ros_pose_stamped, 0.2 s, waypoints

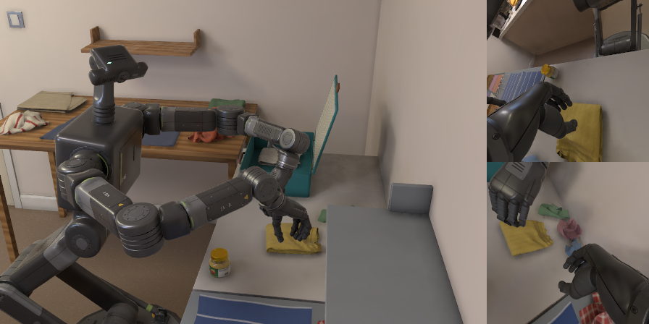R 607 -186 153, 0 0 -100, 77 64 0, 27, tips 15 26 125, 21 67 126, 4 67 125, -12 68 122, -28 70 109. L 554 26 105, 18 1 -98, 72 68 14, 29, tips 15 -25 124, 21 -68 125, 4 -69 125, -12 -69 122, -28 -71 109. Base. Camera 666 -1375 951, -13 89 -44, 99 15 0
right_pose: {position: {x: 0.6073, y: -0.1862, z: 0.1530}, orientation: {x: -0.423, y: -0.906, z: 0.001, w: 0.001}}
right_gripper: {position: 0.0267}
right_thumb: {thumb_x: 0.0150, thumb_y: 0.0257, thumb_z: 0.1248}
right_index: {index_x: 0.0209, index_y: 0.0675, index_z: 0.1255}
right_middle: {middle_x: 0.0040, middle_y: 0.0673, middle_z: 0.1253}
right_ring: {ring_x: -0.0124, ring_y: 0.0676, ring_z: 0.1217}
right_little: {little_x: -0.0279, little_y: 0.0701, little_z: 0.1094}
left_pose: {position: {x: 0.5543, y: 0.0259, z: 0.1047}, orientation: {x: 0.399, y: 0.912, z: 0.041, w: 0.083}}
left_gripper: {position: 0.0289}
left_thumb: {thumb_x: 0.0151, thumb_y: -0.0248, thumb_z: 0.1241}
left_index: {index_x: 0.0211, index_y: -0.0683, index_z: 0.1250}
left_middle: {middle_x: 0.0041, middle_y: -0.0690, middle_z: 0.1253}
left_ring: {ring_x: -0.0125, ring_y: -0.0691, ring_z: 0.1218}
left_little: {little_x: -0.0275, little_y: -0.0714, little_z: 0.1092}
base: {forward: 0.0000, left: 0.0000, turn_left: 0.000}

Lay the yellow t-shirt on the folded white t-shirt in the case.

right_pose: {position: {x: 0.6072, y: -0.1862, z: 0.1533}, orientation: {x: -0.423, y: -0.906, z: 0.001, w: 0.000}}
right_gripper: {position: 0.0271}
right_thumb: {thumb_x: 0.0150, thumb_y: 0.0258, thumb_z: 0.1248}
right_ring: {ring_x: -0.0129, ring_y: 0.0675, ring_z: 0.1219}
right_little: {little_x: -0.0285, little_y: 0.0702, little_z: 0.1100}
left_pose: {position: {x: 0.5485, y: 0.0171, z: 0.1000}, orientation: {x: 0.469, y: 0.877, z: 0.058, w: 0.086}}
left_gripper: {position: 0.0291}
left_thumb: {thumb_x: 0.0152, thumb_y: -0.0251, thumb_z: 0.1242}
left_index: {index_x: 0.0210, index_y: -0.0680, index_z: 0.1251}
left_middle: {middle_x: 0.0041, middle_y: -0.0688, middle_z: 0.1246}
left_ring: {ring_x: -0.0124, ring_y: -0.0689, ring_z: 0.1217}
left_little: {little_x: -0.0275, little_y: -0.0716, little_z: 0.1092}
base: {forward: 0.0002, left: 0.0000, turn_left: 0.000}
